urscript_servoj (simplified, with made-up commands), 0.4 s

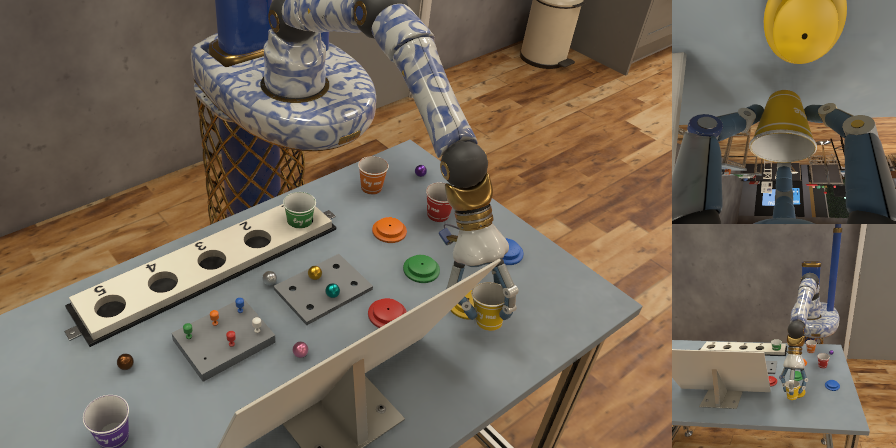R joints 3 60 -8 60 16 31 -73, 788 -85 71, 50 -4 -87, 49 83 25, 48, tips 0 -33 146, 28 17 146, -26 15 146. Torso joints 581. Base. Camera 1256 -789 949, -59 46 -66, 59 81 4
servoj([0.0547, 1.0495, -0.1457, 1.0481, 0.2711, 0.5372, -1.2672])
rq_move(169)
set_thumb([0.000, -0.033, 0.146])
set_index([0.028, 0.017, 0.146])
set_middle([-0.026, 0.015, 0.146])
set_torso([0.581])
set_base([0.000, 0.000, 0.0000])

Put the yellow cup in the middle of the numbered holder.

servoj([0.2429, 0.8381, -0.0296, 1.4100, 0.2758, 0.4376, -1.4718])
rq_move(196)
set_thumb([0.000, -0.028, 0.145])
set_index([0.025, 0.012, 0.145])
set_middle([-0.025, 0.013, 0.145])
set_base([0.000, 0.000, 0.0001])
